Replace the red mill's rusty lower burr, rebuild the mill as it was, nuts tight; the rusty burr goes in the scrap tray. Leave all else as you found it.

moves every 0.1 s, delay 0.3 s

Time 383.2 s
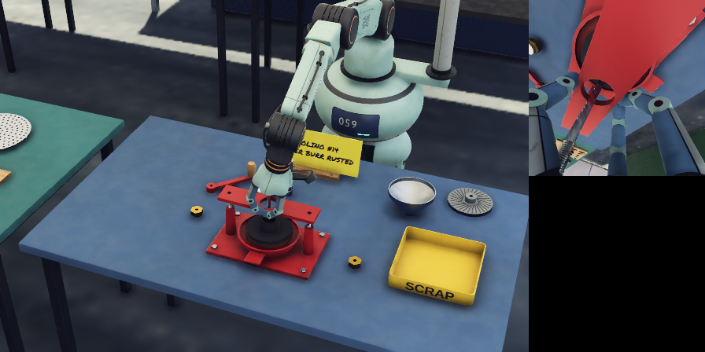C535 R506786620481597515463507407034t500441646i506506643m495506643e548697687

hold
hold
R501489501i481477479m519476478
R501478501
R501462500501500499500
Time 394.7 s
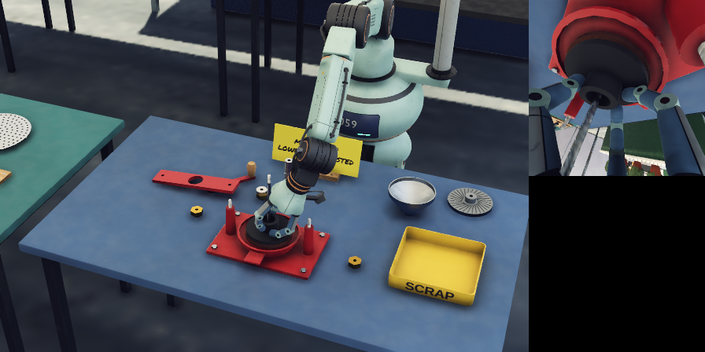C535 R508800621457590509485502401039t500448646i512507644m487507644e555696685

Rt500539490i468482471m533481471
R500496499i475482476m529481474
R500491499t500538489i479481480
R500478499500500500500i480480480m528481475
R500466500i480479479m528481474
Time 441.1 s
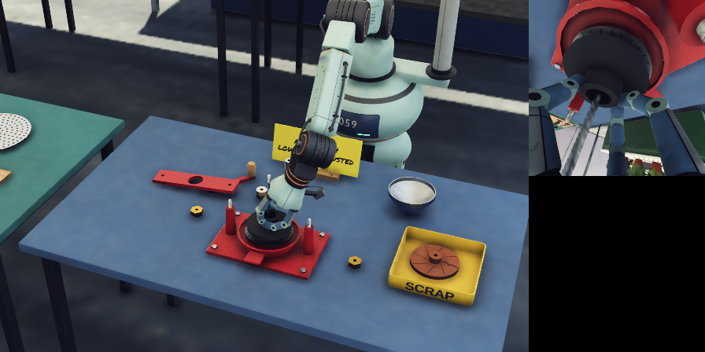C535 R507797621457590507484500401026t500448646i503505643m495503644e555693686

R501501501
hold
hold
hold
R500498500500500500500t500519497i495488494m510489491
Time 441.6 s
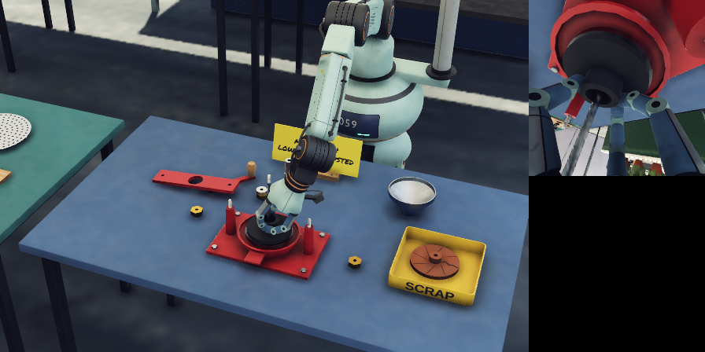C535 R507800621457590507484500401026t500448646i503505643m495503644e555695685

R500496500t500501500i499500500m501500500
R500493501t500498500i502501500m498501500
R501489501t500496500i503502500m496502500
R501483501t500491500i516508501m483508501
R501475500t500477500i541521501m462521502
R500463500t500477501i551527502m453527502
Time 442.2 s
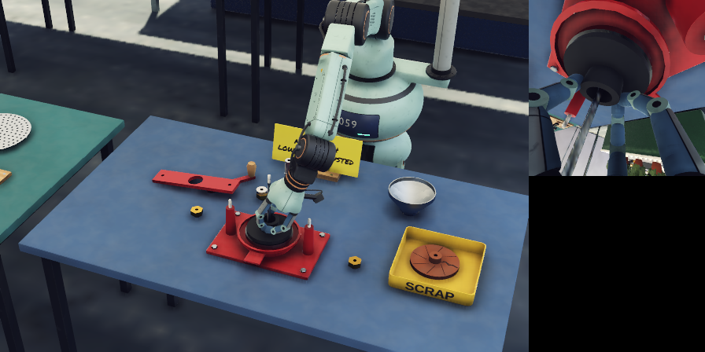C535 R507799621457590506484499401030t500446646i505506644m495505644e555694686

R500453500i542522501m459523501
R500447500500500500500m475514499
R500447500t500496500
R499446499t500501500
R499447500t500505500
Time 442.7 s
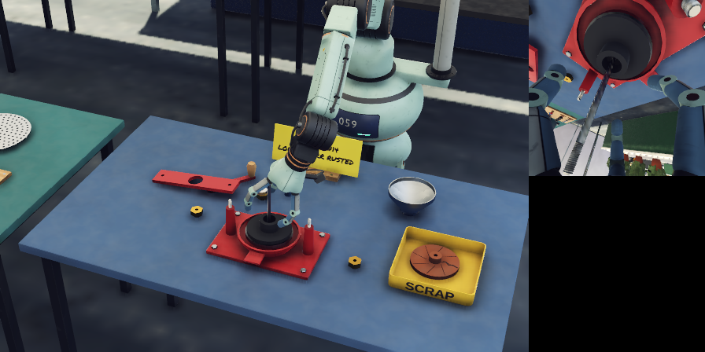C535 R507782621457590506484499401114t500421647i551530647m451528648e556684690

R497449504500501499500t500510500
R492455509500501498500t500510499
R482472522501502497500
R473491533501503496500t500503500
R468506538500503495500
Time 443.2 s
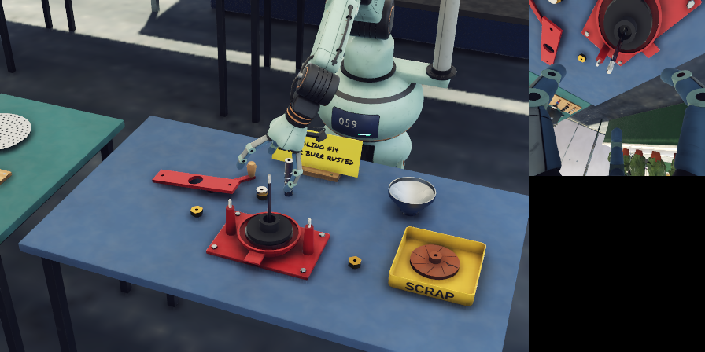C535 R507753621457590506484499401127t500424647i560535646m440534647e558672697

R468516540500503494500
R469522538500504494500
R470525537500504493500
R471527536499504493500
R471528536499505493500
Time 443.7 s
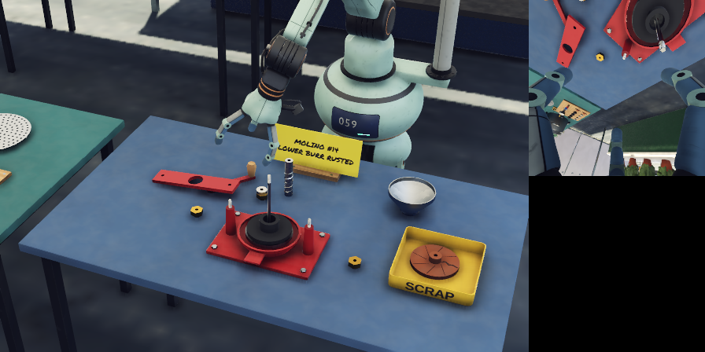C535 R493749638465593508480501402122t500430647i560535646m440534647e551663707

R472530535499505493500
R472531534499504493500
R472532534499504493500
R474533533499504494500
R474535532499504494500
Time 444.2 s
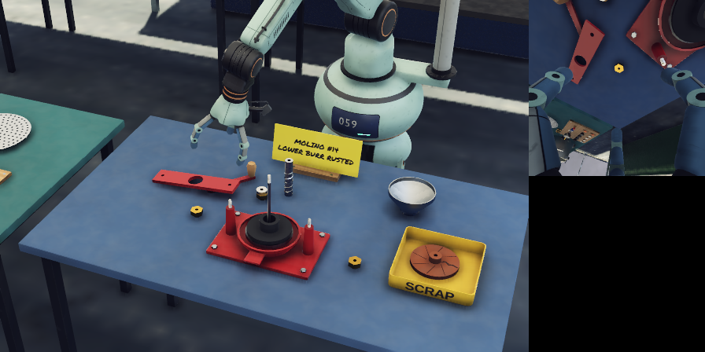C535 R477764658479597509472503404122t500430647i560535646m440534647e539665713

R475536531499503494500
R476537530499503495500
R479536526500502497500
R486530518500501498500
R493520509499501499500
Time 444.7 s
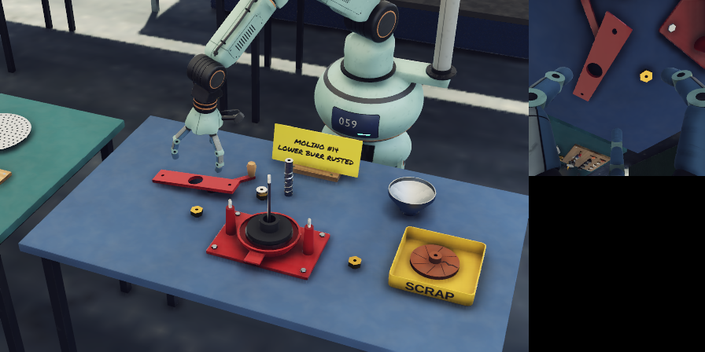C535 R463783676491599508466505406122t500430647i560535646m440534647e524674717

R498509504
R500503501
hold
hold
hold
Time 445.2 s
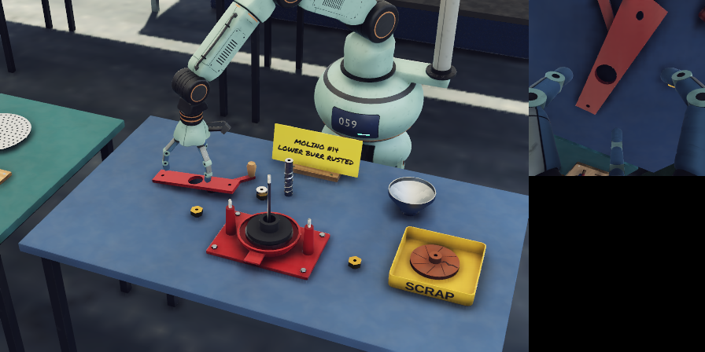C535 R456797684496600507463505407122t500430647i560535646m440534647e516682719

hold
R500500499
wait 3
R500507500
R499514501
R499522501
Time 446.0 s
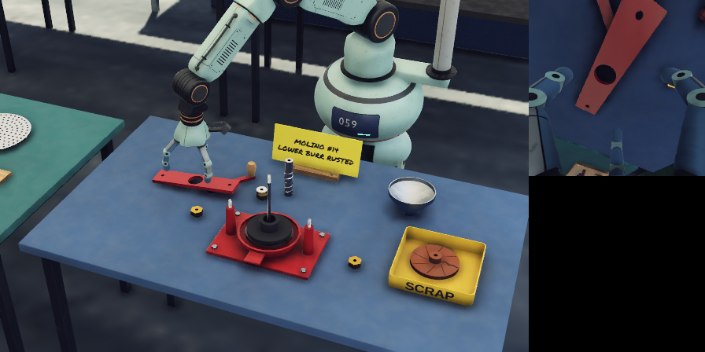C535 R457797684496600507463505407122t500430647i560535646m440534647e516682719

R499527501
R500528500
R500525500
R500518500500500500500
R501512500
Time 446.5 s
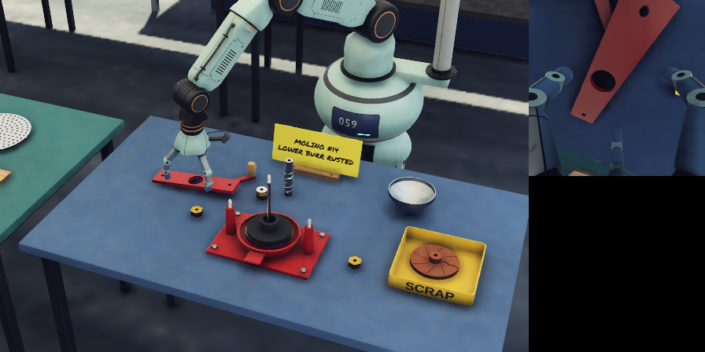C535 R456806684496600508463505407122t500430647i560535646m440534647e514688717

R500506500
hold
R500500500
hold
Rt500505500i494496500m505497500
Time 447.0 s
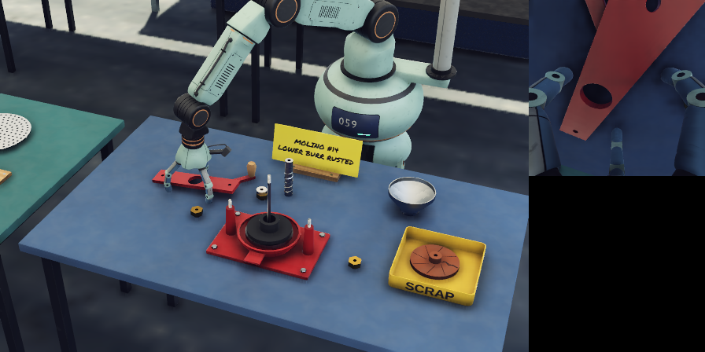C535 R456815684496600508463506407122t500430647i560535646m440534647e512694716

Rt500511500i489493500m511494500
Rt500511500i489493500
Rt500508500i489493501m511494500
Rt500498500i489494500m511494500
Rt500493500i489494500m511494500
Ri490494500m510494500
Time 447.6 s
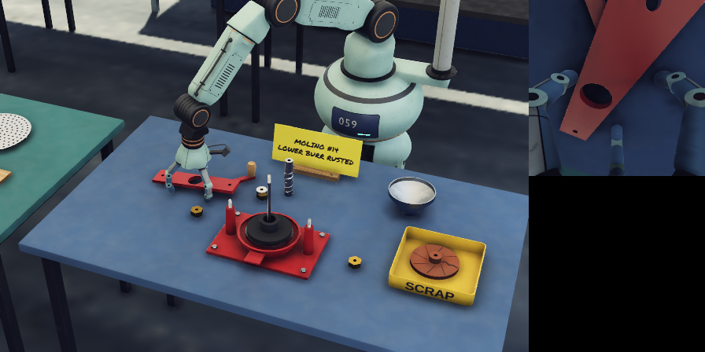C535 R456815684496600508463506407104t500439647i551529646m449530647e512694716

Ri489494500m510494500
Ri490494500m510494500
Ri490494500m510494500
Ri490494500m510494500
Ri490494500m510494500
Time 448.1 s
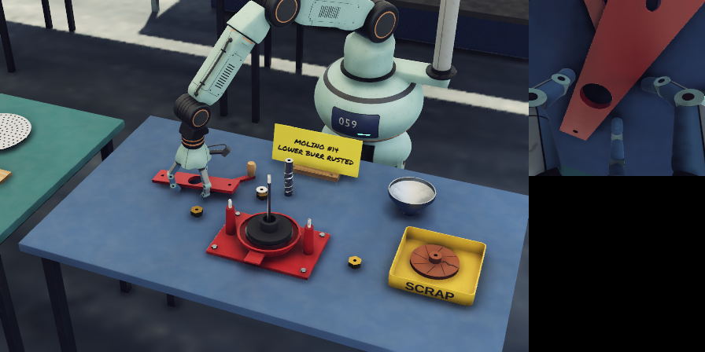C535 R456815684496600508463506407085t500433647i537521647m463522647e512694716

Ri489494500m510494500
Ri489494500m511494500
Ri490495500m511494500
Rt500517500i492495496m508495496
Rt500531498i481489487m519489487
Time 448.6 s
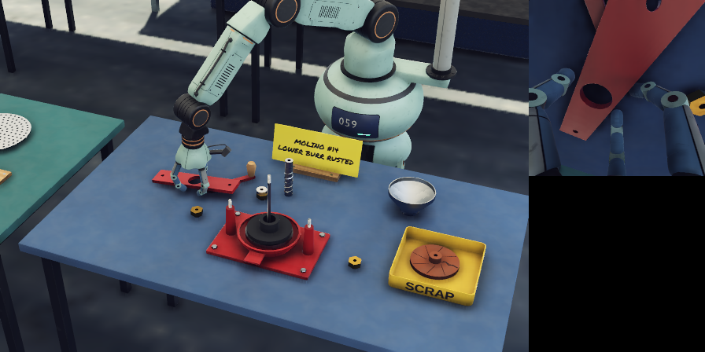C535 R456815684496600508463506407063t500433647i522512647m477513647e512694716

Rt500542493i471483475m528483476
Rt500541491i472482474m528482475
Rt500541491i478480479m522481480
Rt500540491i479479480m521480481
Rt500539491
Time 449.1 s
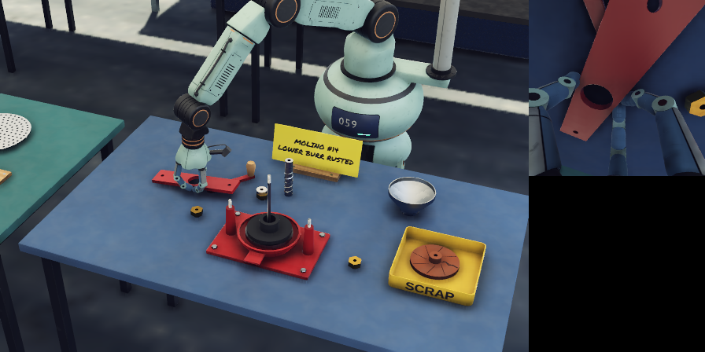C535 R456815684496600508463506407036t500443647i506509642m493509641e512694716

Rm521479480
hold
hold
Ri480478479m520479480
hold
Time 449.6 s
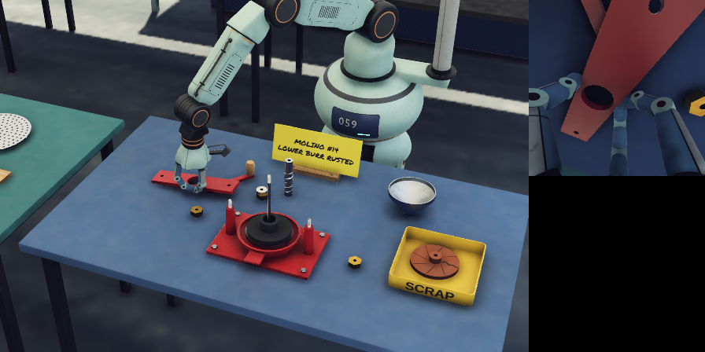C535 R456815684496600508463505407036t500444646i505509642m494509642e512694716

hold
hold
R500496500i481477480
R500491500m519478481
R500481500
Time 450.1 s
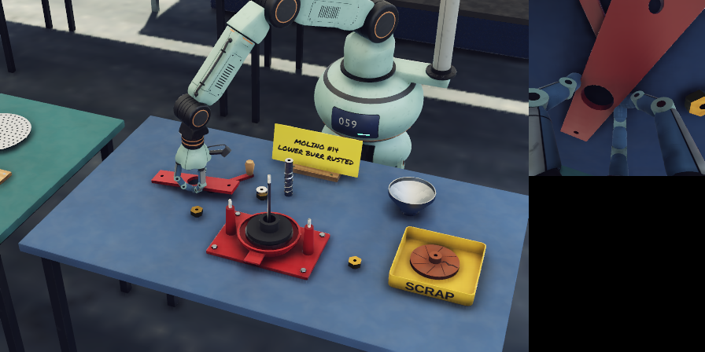C535 R456815684496600508463505407036t500444646i505509642m494509642e512694716

R500474500
R501472500
R500477500i482477481
R500487500
hold
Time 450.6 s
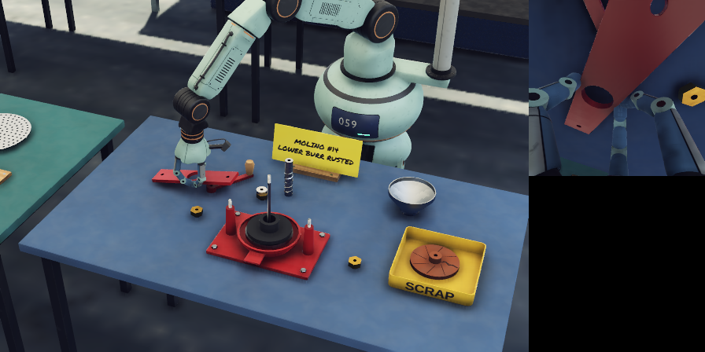C535 R456809684496600507463505407036t500444646i505509642m494509642e513690717

R500497500i483477481m518477481
hold
R501495500
R501489500502500500500
R502479498i484476482m517477482
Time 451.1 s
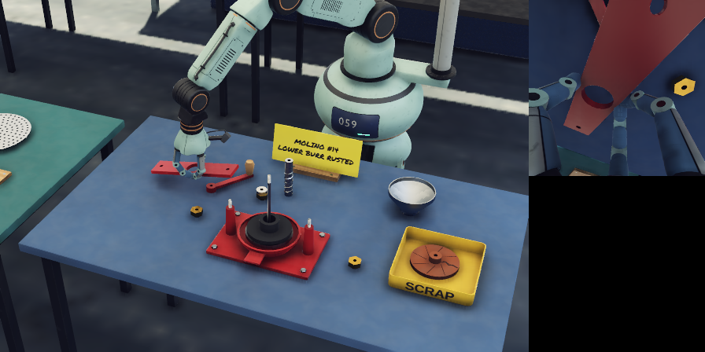C535 R456803684496600507463505407036t500444646i505509642m494509642e514686718

R506465492502500501500
R512454486502500502500
R518452478502500502500
R523455473503500502500
R526459468503500502500
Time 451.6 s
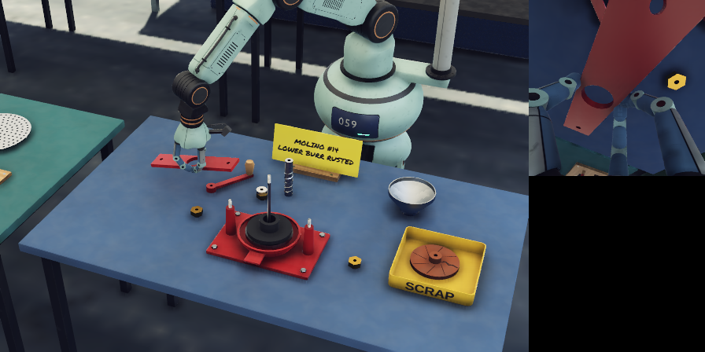C535 R457795683495600509463506407035t500444646i506509642m494509642e517682718

R528463465503500503500t500539491i485476483m516477482
R530468463503500503500
R531471462504500503500
R532473461504499502500m515476482
R532476460503499502500
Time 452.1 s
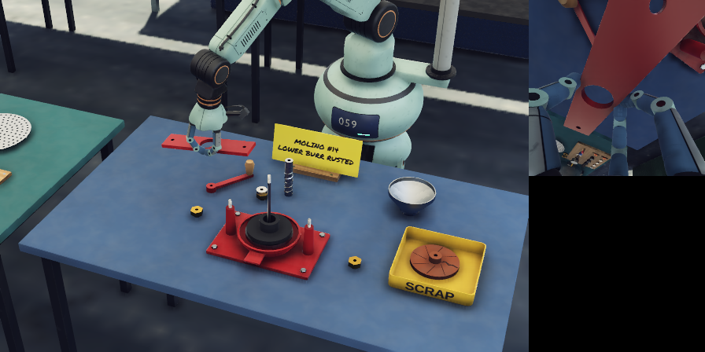C535 R470773668490599512463508407035t500444646i506509642m494509642e530671714

R533479459503500503500
R534481459503500503500i486476483m514476483
R535483458502500502500
R535487458502500502500
R534493459502500502500i487476484
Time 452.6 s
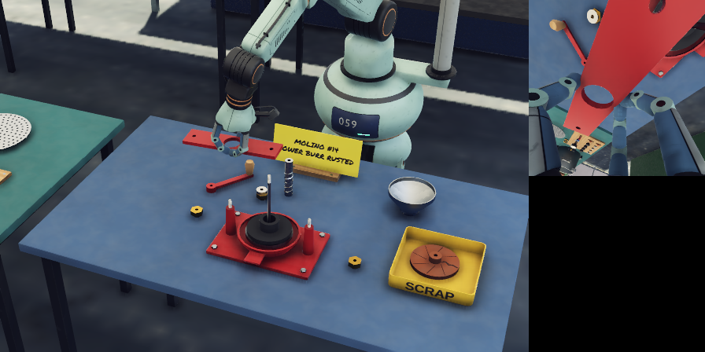C535 R487760646485597518463511408035t500443646i506508642m494508642e541672705

R532499461502500501500
R522510473502500501500
R512522486i487475484m513476484
R504534496i476481476m523482477
R501543500
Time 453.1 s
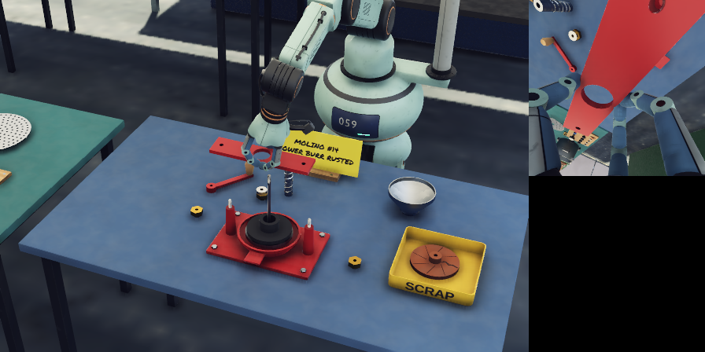C535 R505755624482596521463513408035t500443646i506508642m494508642e549686691

R499545501
R500542501
R500529501
R501518501
R500506501
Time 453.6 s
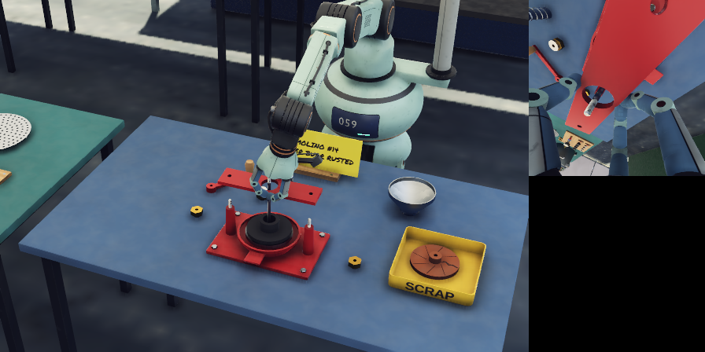C535 R508776620481596522462513408036t500444646i505509642m495510642e550697686

R500500501
hold
hold
hold
hold
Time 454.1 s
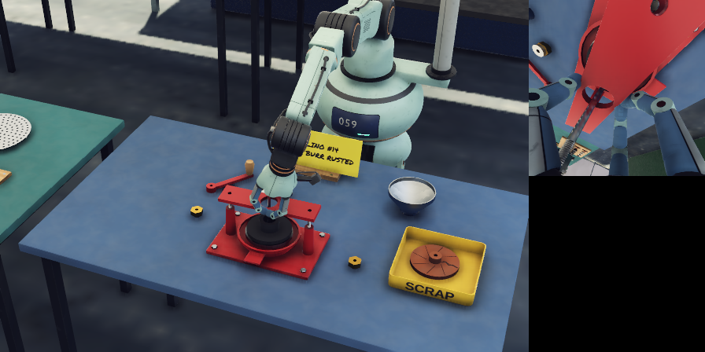C535 R508786620481596521462513408036t500444646i505509642m495510642e549701685

R501496501
hold
hold
hold
R501499501501500501500
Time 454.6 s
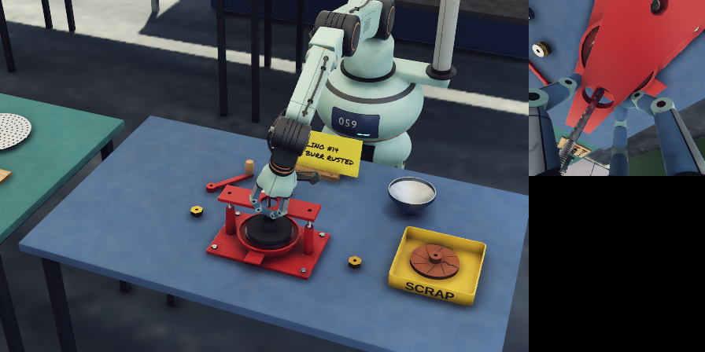C535 R508786620481596521462513408036t500444646i505509642m495510642e549701685

R501500501
R502502500502500501500
R501504500
R501506500501500501500
R501507501
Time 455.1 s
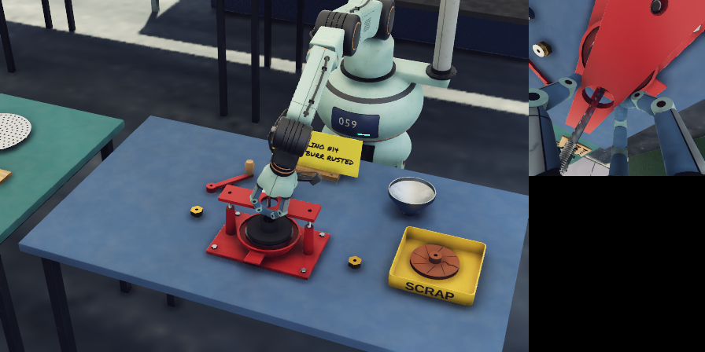C535 R508786621480596522462513408036t500444646i505509642m495510642e549701685

R501507501
R500507500
R501507500
R501506500
R501505501
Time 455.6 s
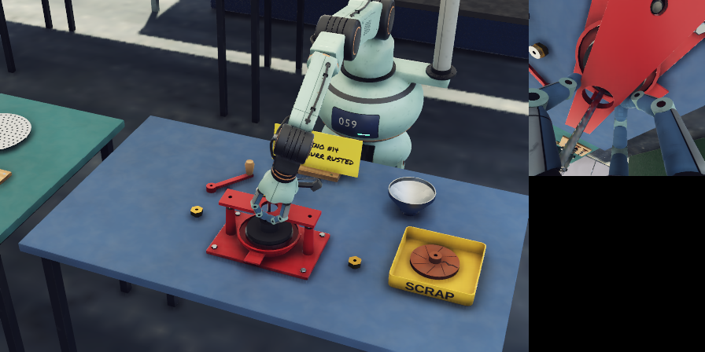C535 R508790621479595523462513408036t500444646i505510642m495510642e550704684

R501504501
R501501500
hold
hold
R500499501500500500500t500520498i487489490m513489490
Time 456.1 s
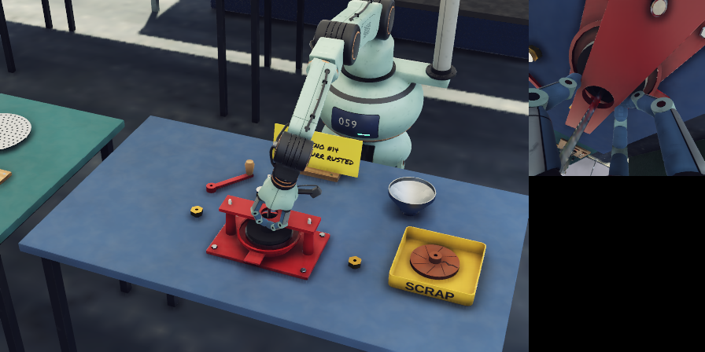C535 R508795621479595523462513408036t500444646i505510642m495510642e549706684

R500497501t500499500i499500500m501500500
R501495500t500498500i502501500m498501500
R501492500t500496500i503501500m497501500
R500488501t500491500i515506501m485507501
R500483501t500480500i541520503m462518504
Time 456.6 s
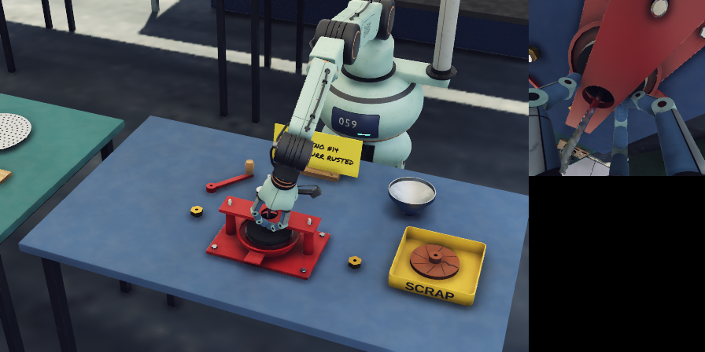C535 R508795621479595522462513408039t500443646i506511643m494511643e549706684

R500472500t500480501i552524503m452523504
R500462500t500487501i540519502m460518502
R500454500t500494500i521509499
R500451500t500499500
R500449499t500503499i502500499m496501499
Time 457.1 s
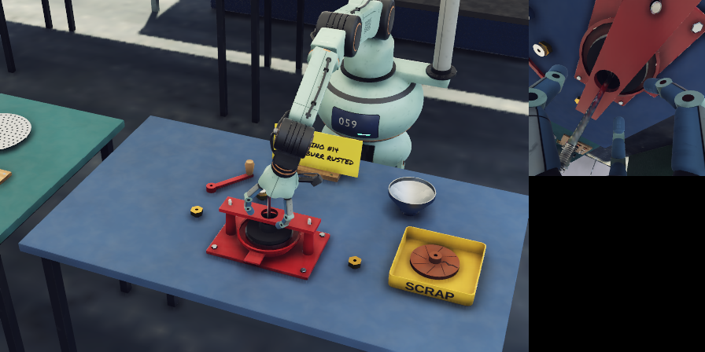C535 R509784621479595522462513408108t500422647i547530648m456528648e550701685

R500453500t500507500
R500464500t500510500i501500500
R500476500
R500490500
hold
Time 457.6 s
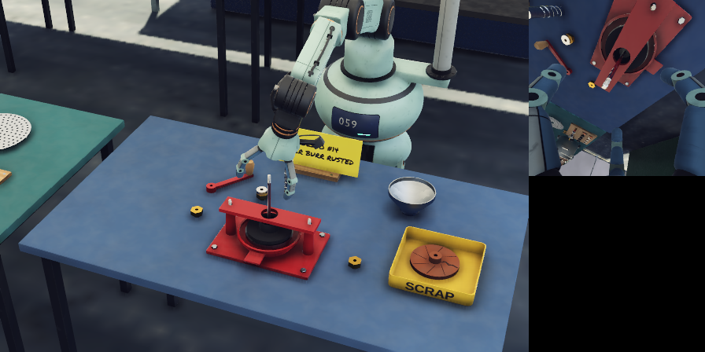C535 R509758621479595522462513408126t500424647i559534646m440534647e551691688

R500500500
hold
hold
hold
R500501499
hold
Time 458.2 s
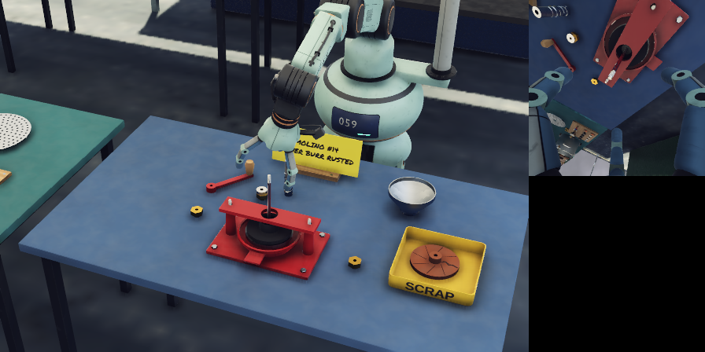C535 R509754621479595522462513408123t500430647i560535647m440534647e551691688

hold
hold
R497492502499497500500t500510500i490494500m510494500
R492485506499493499500
R480485516498486498500t500509500i490494500m510494500
R467492527498479497500t500506500i490494500m510494500
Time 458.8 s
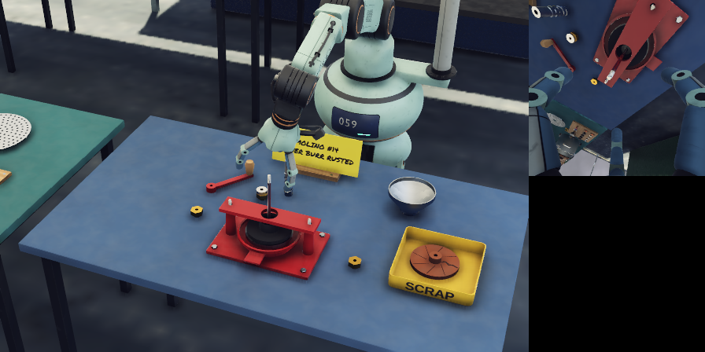C535 R509754620479595522462513408123t500430647i560535647m440534647e551691688

R460501533498473496500t500505500i489494500m510494500
R460512533498470495500t500505500i490494500m510494500
R461520532498467494500t500507500i490494500m510494500
R463524529498465493500t500508500i490494500m511494500
R464528529499463493500t500509500i490494500m511494500
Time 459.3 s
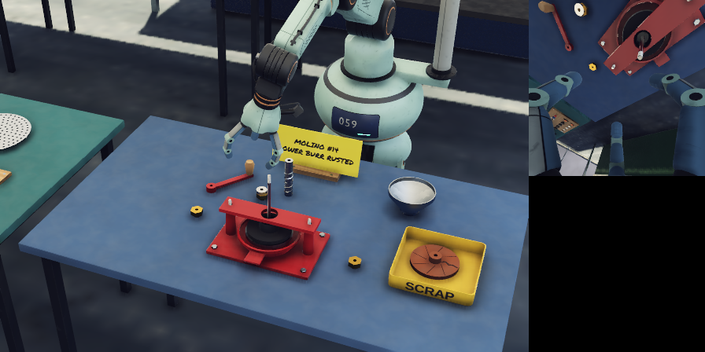C535 R496750630478597513493511401092t500443647i545526647m455526647e547675699

R465531527500462494500t500511500i490494500m511494500
R468534525501463494500t500512500i495497500m505498500
R470538523502464494500t500512500i495497500m504498500
R473542521503464494500t500509500i499500500m501500500
R477545518503467495500t500508497i488493496m512493496
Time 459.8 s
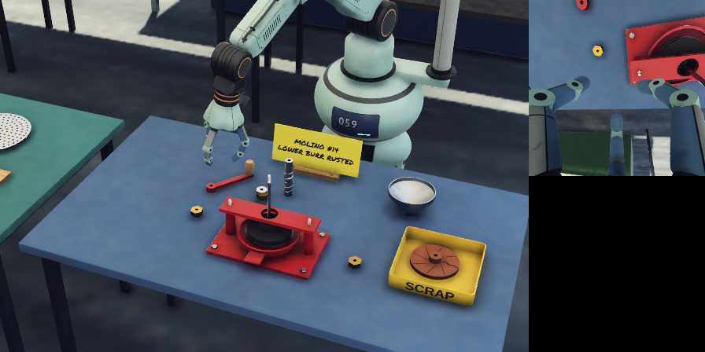C535 R476764646486599498556506417062t500454647i531518647m470517647e535670710

R482548514503471496500t500505500i498499500m501499500
R487547510503476498500t500510497i488493496m511493496
R493539506502482499500t500501501i504502502m496502502
R497526502501489499500
R499512501
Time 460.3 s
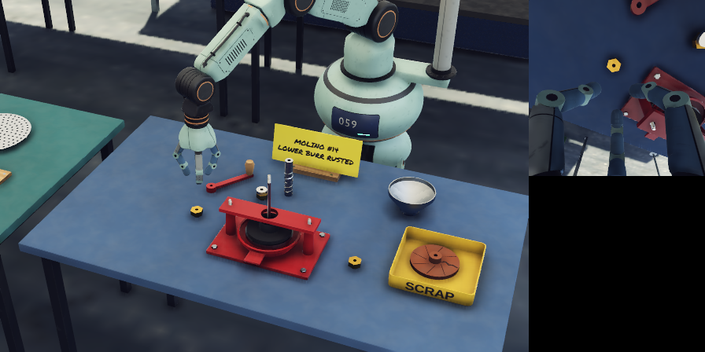C535 R462787656499600498594501466038t500469646i522513645m478513645e521686710

hold
hold
hold
R500505500
R500512500
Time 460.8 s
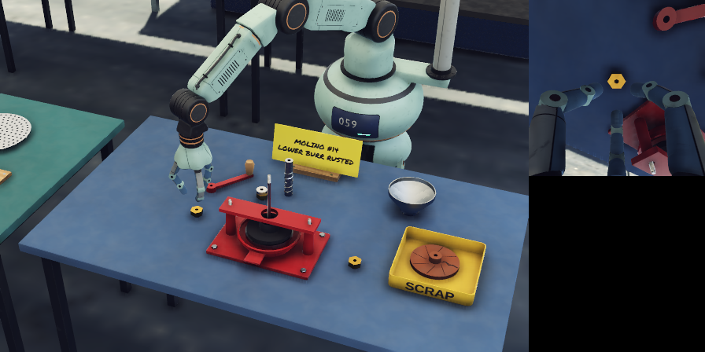C535 R460799658500600500599500484042t500470646i525514647m475514647e517696709

R500520500
R499525500
R500525500
R500521500
R500517500
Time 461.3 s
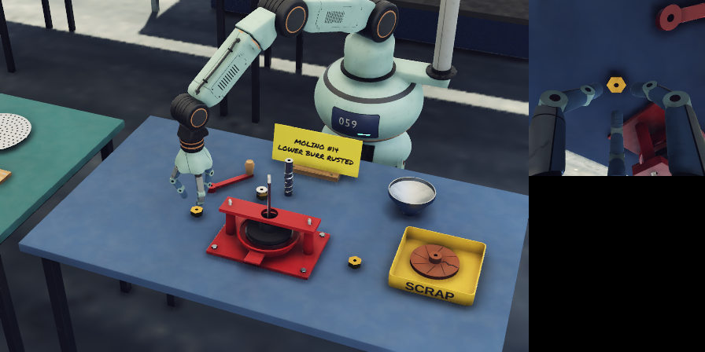C535 R460804658500600500599500484043t500470646i526515647m475515647e516699708

R500511500
R500506500
hold
hold
hold
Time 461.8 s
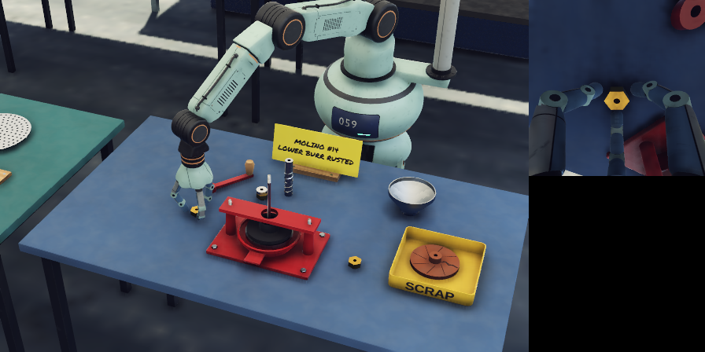C535 R460815658500600500599500484043t500470646i526515647m475515647e515706707

Rt500512500i489494500m511494500
R500499500
Rt500509500i493496500m507496500
Rt500502498i495497497m505497497
Rt500506496i490494494m510493494
Rt500510494i485492491m515491491
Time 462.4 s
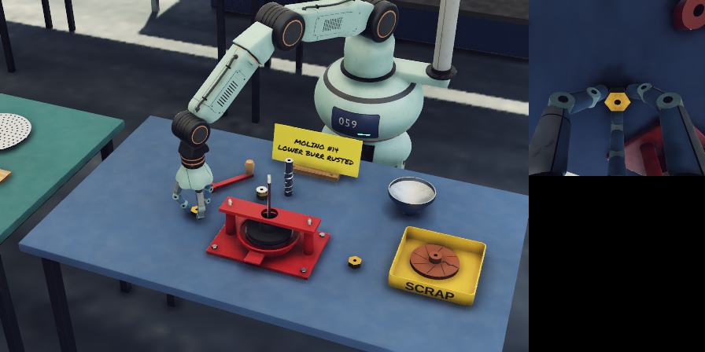C535 R460815658500600500599500484029t500478647i520511648m480512648e515706707

R500498500t500511495i486493493
R500495500
R500488500500499500500m515492492
R501480500500498500500t500511495i486493493
R503471498500492500500m515491492
R506462493500484500500i485493493
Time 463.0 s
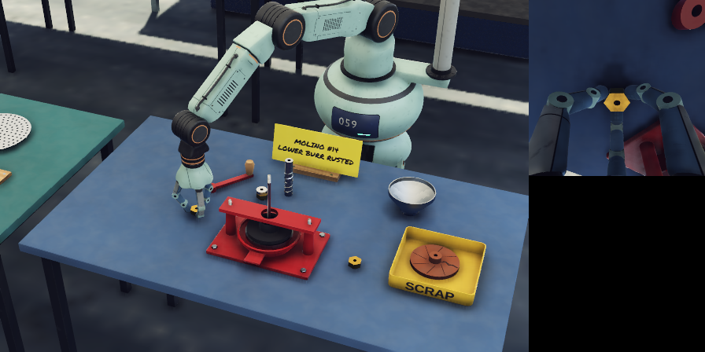C535 R460814658500600500599500484027t500478646i518510646m481511646e515705707

R512459488500477500500
R518462483500472500500
R523467478501469500500
R526473475501469499500
R529479472500470499500
